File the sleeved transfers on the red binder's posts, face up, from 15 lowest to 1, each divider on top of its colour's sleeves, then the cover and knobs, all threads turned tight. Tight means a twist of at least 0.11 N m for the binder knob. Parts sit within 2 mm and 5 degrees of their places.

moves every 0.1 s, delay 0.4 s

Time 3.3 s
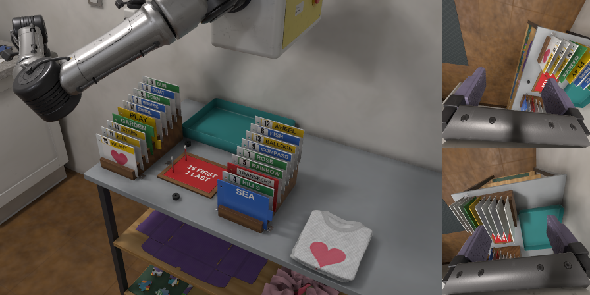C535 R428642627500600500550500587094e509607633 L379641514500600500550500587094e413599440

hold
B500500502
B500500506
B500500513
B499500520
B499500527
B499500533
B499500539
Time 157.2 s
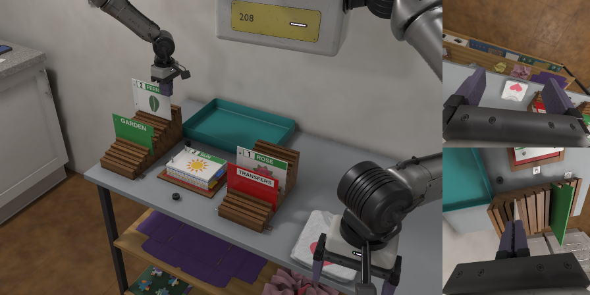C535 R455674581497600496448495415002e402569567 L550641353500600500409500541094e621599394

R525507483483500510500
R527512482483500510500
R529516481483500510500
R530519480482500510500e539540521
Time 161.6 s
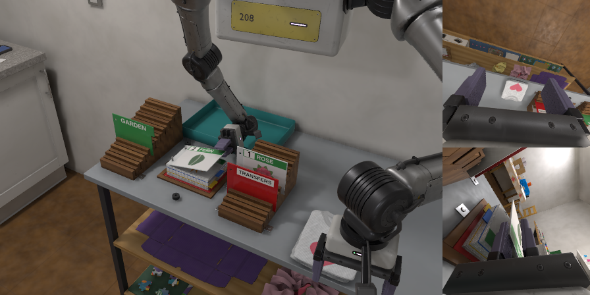C535 R502711540449503414478403510018e488638567 L550641353500600500409500541094e621599394

R503474496511499495500
R506474491515498493500
R509475488517497493500
R512477486518497493500
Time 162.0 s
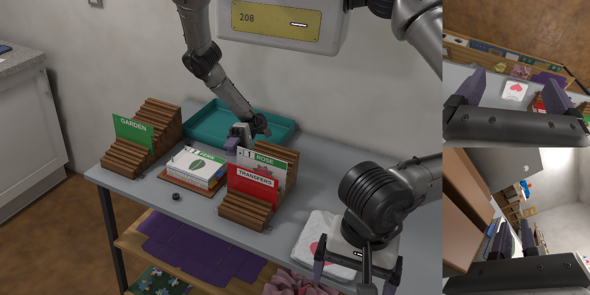C535 R508703536449507414477403506018e483635573 L550641353500600500409500541094e621599394

R516478484518497492500
R518480482517497492500
R519482480517497492500
R521484478518497492500
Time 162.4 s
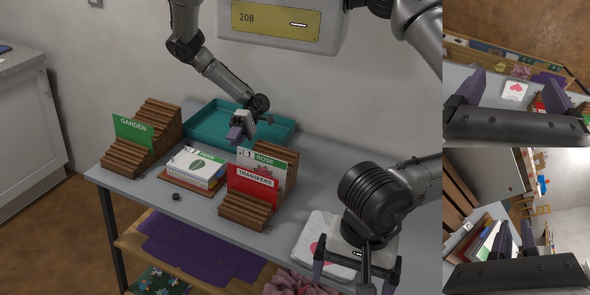C535 R511693531453533418467407482018e471627582 L550641353500600500409500541094e621599394

R523486478518497492500
R524488478518498492500
R525491477518498492500
R525494477518497492500e523510492
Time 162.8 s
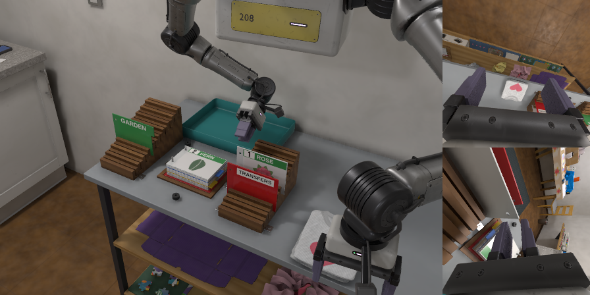C535 R519685523462559428457420458018e469623586 L550641353500600500409500541094e621599394

R524497478518497493500e524512489
R523500479518497493500e527513486
R523504480518498492500e529514484
R521508481518498492500e528515481
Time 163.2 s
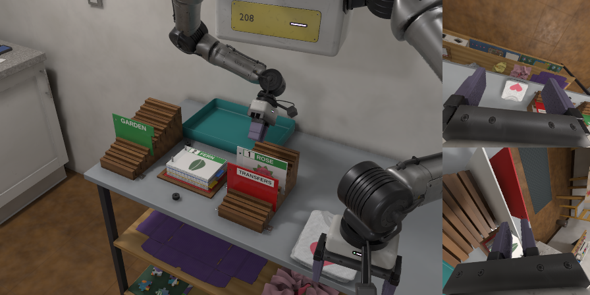C535 R530681513473580446450440437018e478625585 L550641353500600500409500541094e621599394

R519512483518498492500e526515478
R517517486518497492500
R515522489518497492500
R512524492517498493500
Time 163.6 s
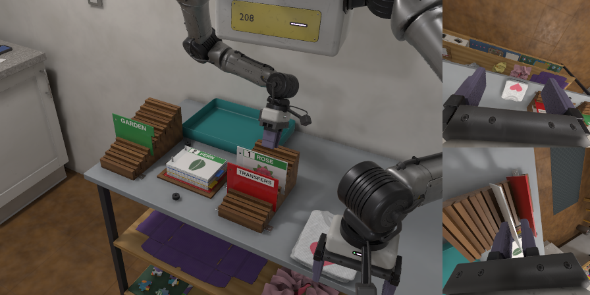C535 R539683504485594468447465423018e490631578 L550641353500600500409500541094e621599394

R509523494514499494500
R504515497508499496500
hold
R500500501
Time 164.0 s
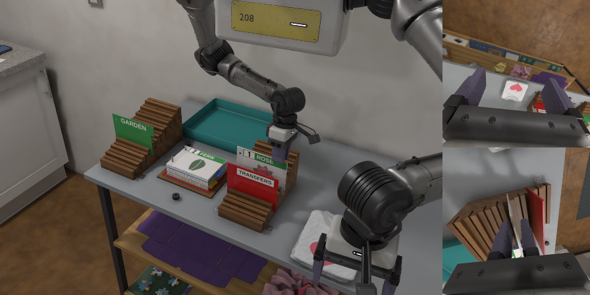C535 R545691499497600493447492415018e498637567 L550641353500600500409500541094e621599394

hold
hold
hold
R500500500500500500482
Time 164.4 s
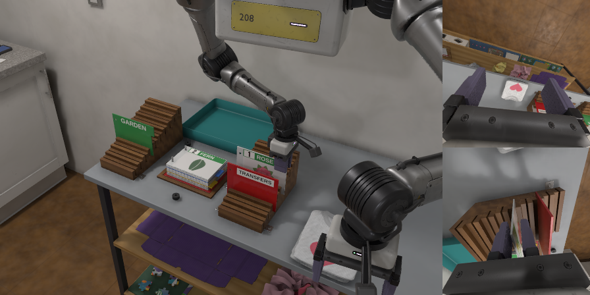C535 R546695499500600500448500415018e499638564 L550641353500600500409500541094e621599394

hold
hold
hold
hold
hold
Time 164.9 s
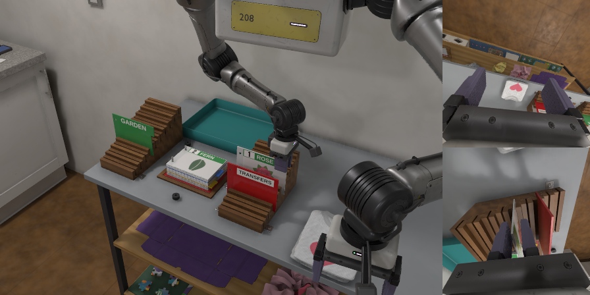C535 R547695498500600500448500415012e499638564 L550641353500600500409500541094e621599394

R499490499
R499473499
R497464501497500502500
R494467504493500505500
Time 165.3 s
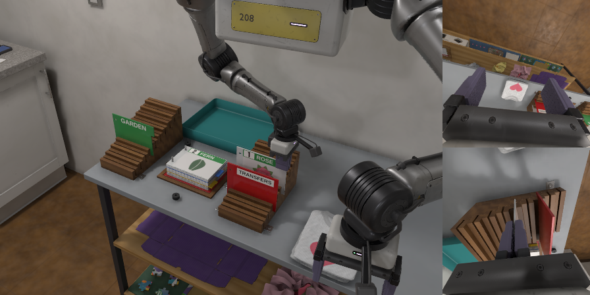C535 R547695499501600500448501415002e499638564 L550641353500600500409500541094e621599394

R490477509489500507500
R487485513486500509500
R483492516484500510500
R481497519483500510500
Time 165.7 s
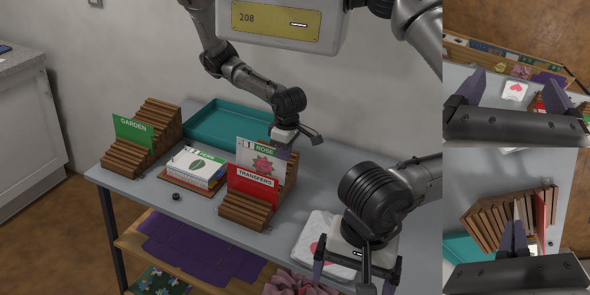C535 R545682499498600496448495415002e499636568 L550641353500600500409500541094e621599394

R479502521483500510500
R478507522483500510500
R477511523483500510500
R475514525483500510500
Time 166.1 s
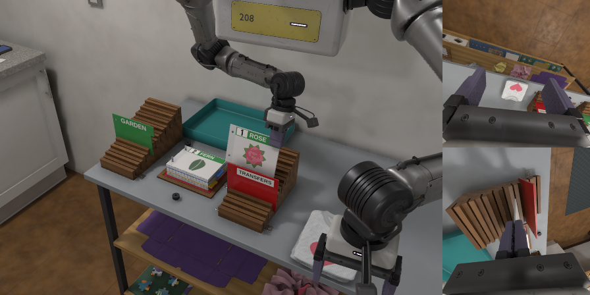C535 R539678506484595474450469419002e490631577 L550641353500600500409500541094e621599394

R474517525483500510500e472492506
R474519525483500510500e476495502
R473521524483500510500
R474522524483500510500
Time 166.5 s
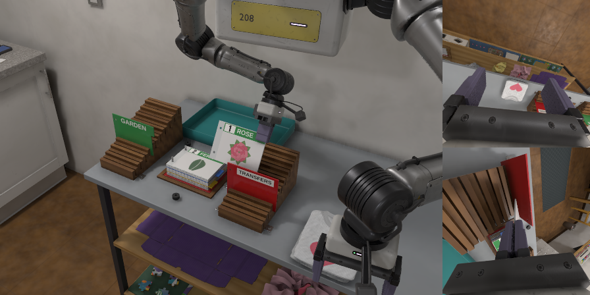C535 R529682516470582452457443430002e477626584 L550641353500600500409500541094e621599394

R474522523483500510500
R475523521483500511500
R477523519483500510500
R478524517483501510500
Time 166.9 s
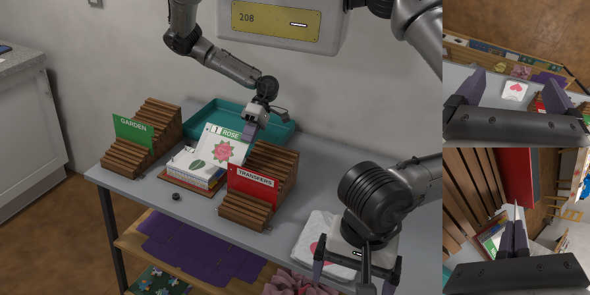C535 R518691527460562433468422447002e469625584 L550641353500600500409500541094e621599394

R479523515484501510500
R482521513484501510500
R485519510485500509500
R488517508488500508500
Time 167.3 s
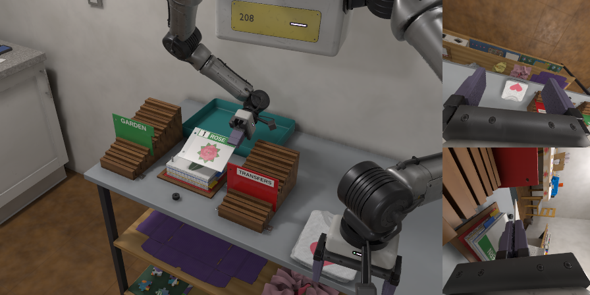C535 R508701535452536420481407469002e472628580 L550641353500600500409500541094e621599394

R492514505492500505500
R497512503
R499508501
hold
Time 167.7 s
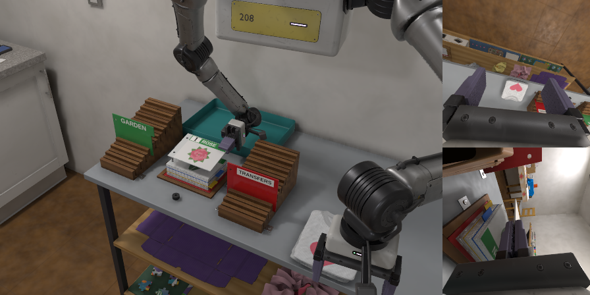C535 R501709540449511415495401491002e482635572 L550641353500600500409500541094e621599394

hold
hold
hold
R500499500497501497500
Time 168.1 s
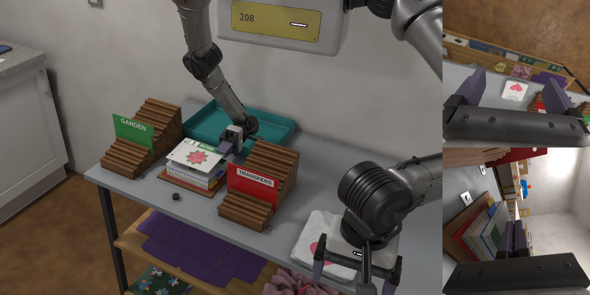C535 R501713541449508415496400494002e487638568 L550641353500600500409500541094e621599394

R500497500494501494500
R500495500492501492500
R499495501491500490500
R499496501492500489500
R499497501494500490500
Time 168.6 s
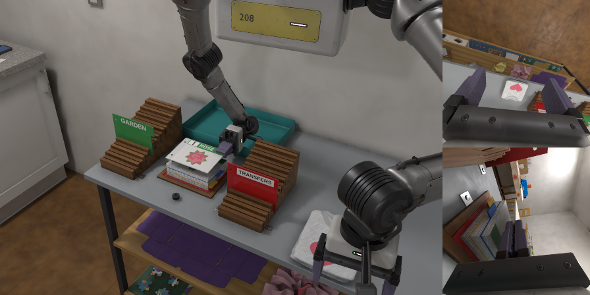C535 R500712541448507415493400496002e487638568 L550641353500600500409500541094e621599394

hold
R500500501
hold
R501500500500501499500
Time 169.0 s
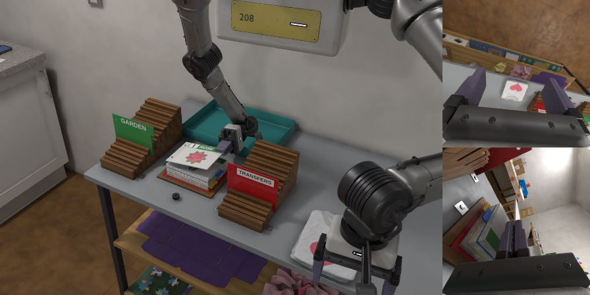C535 R500710541448503414480402508002e486637568 L550641353500600500409500541094e621599394

hold
hold
R501500501500500500516
hold
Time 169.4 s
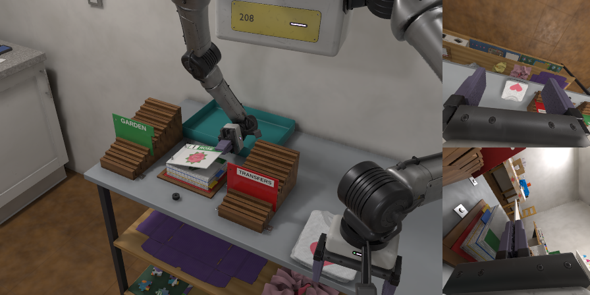C535 R500710541449503414478403510002e486637568 L550641353500600500409500541094e621599394

hold
hold
hold
hold
R502500499
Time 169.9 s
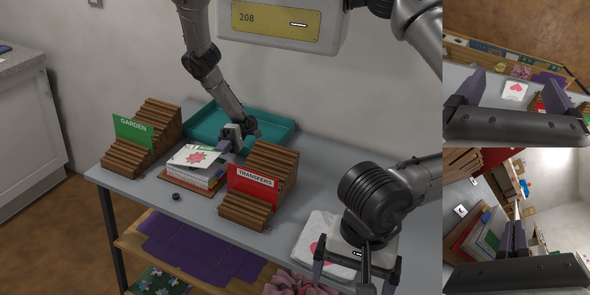C535 R500710541449503414478403510007e486637568 L550641353500600500409500541094e621599394

R513500492
R524498486
R521489488
R508479495501500499500e485488520
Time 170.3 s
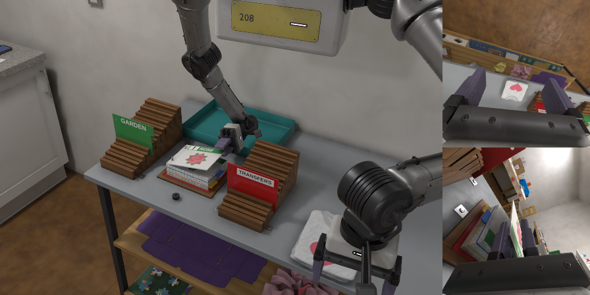C535 R500710541448503414478403510018e486637568 L550641353500600500409500541094e621599394

R494474501506499498500
R488475503511498496500
R483477503515498494500
R478479504517498492500
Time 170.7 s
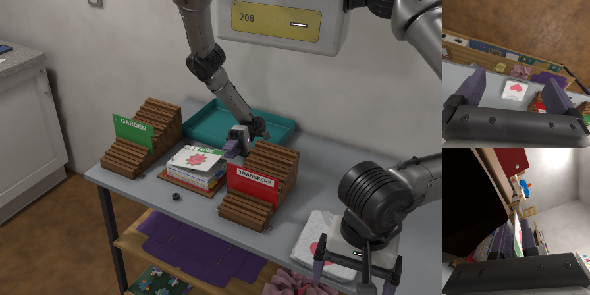C535 R508707536448503415478403510018e486636571 L551641353500600500409500541094e621599394

R473480505518497492500
R469481505518497492500
R467483506517497492500
R465485507517497492500
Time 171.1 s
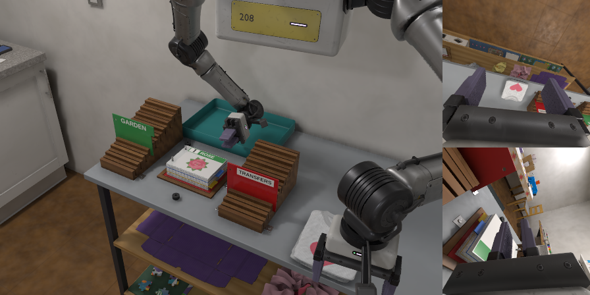C535 R502697538451522416470405493018e467625583 L550641353500600500409500541094e621599394

R462486508518497493500
R460488508518498493500
R459490509518498492500
R460493509517498492500
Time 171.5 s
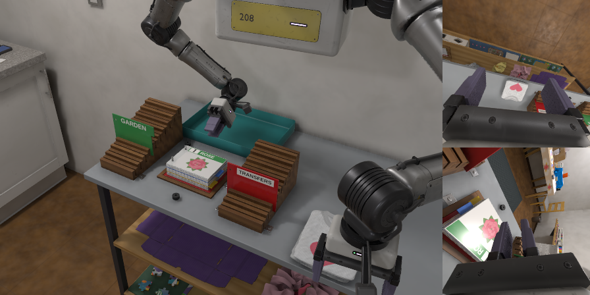C535 R489689540459549423460415467018e445611588 L550641353500600500409500541094e621599394

R460496510517498492500
R460498510518497492500
R461501510518497493500
R463505510518498493500
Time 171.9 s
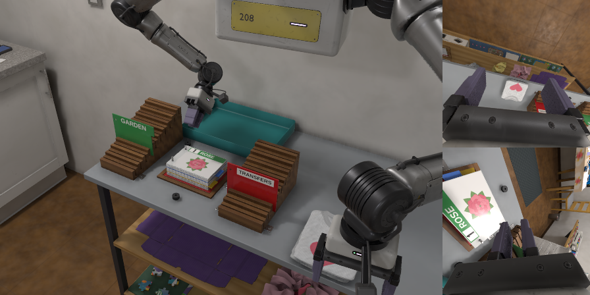C535 R472684544469572439452432444018e424595583 L550641353500600500409500541094e621599394

R467509510518498492500
R469512510519497492500
R472518510519497492500
R477522510518498493500
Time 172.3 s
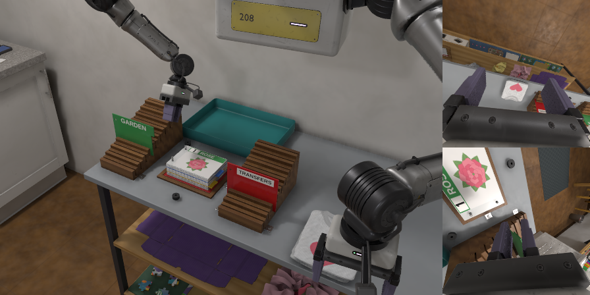C535 R455684549480589459448455428018e409581573 L550641353500600500409500541094e621599394

R482524509516498493500
R487522507514499494500
R493514504508499496500
R498505501503500499500
